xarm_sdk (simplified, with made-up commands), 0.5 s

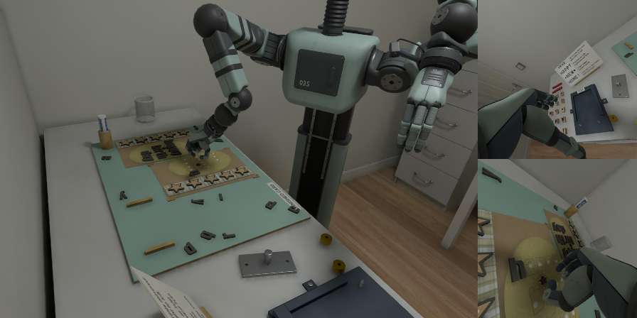R 384 -278 41, 0 0 -100, 3 -100 0, 10, tips 14 24 90, 14 55 92, 6 36 62, -9 34 55. L 504 296 346, 0 0 -100, -100 0 0, 81, tips 13 10 103, 18 -89 104, 3 -89 105, -11 -90 102. Base. Camera 1115 298 584, -75 -43 -50, -52 85 5
right.set_servo_cartesian([383.9, -277.7, 41.2, 179.7, -0.1, 1.5])
right.set_gripper_position(101)
right.move_thumb(14.1, 23.6, 90.5)
right.move_index(14.4, 55.2, 92.0)
right.move_middle(5.5, 36.3, 62.1)
right.move_ring(-8.7, 33.7, 55.1)
left.set_servo_cartesian([504.0, 296.1, 346.4, 179.9, -0.1, -90.0])
left.set_gripper_position(850)
left.move_thumb(12.6, 10.3, 103.3)
left.move_index(17.7, -89.0, 104.3)
left.move_middle(3.4, -89.5, 105.3)
left.move_ring(-10.6, -90.1, 102.1)
base.move(0.0, 0.0, 0.0)

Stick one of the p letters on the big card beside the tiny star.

right.set_servo_cartesian([385.1, -275.0, 43.0, 179.7, 0.1, 3.0])
right.set_gripper_position(141)
right.move_thumb(14.1, 19.5, 90.4)
right.move_index(14.4, 59.2, 91.0)
right.move_middle(5.5, 36.4, 61.8)
right.move_ring(-8.7, 33.7, 55.2)
left.set_servo_cartesian([504.2, 295.8, 346.5, 179.9, 0.0, -90.0])
base.move(-0.2, -0.1, 0.0)
